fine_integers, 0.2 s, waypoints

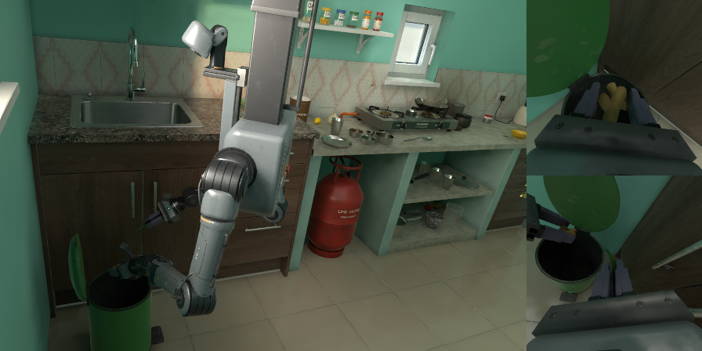R 442 -162 559, 72 39 -57, 68 -57 47, 11. L 476 22 457, 75 -37 -54, -40 -91 6, 51. Base. Camera -170 1155 1481, 11 -90 -41, -97 -18 13
44190,-16202,55915,23383,14279,14280,1144,47563,2249,45656,25155,-4828,13434,5133,0,0,0

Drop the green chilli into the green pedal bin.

39954,-18020,51915,22443,15805,14297,914,48426,376,38156,25140,-4862,13407,4774,17,56,3
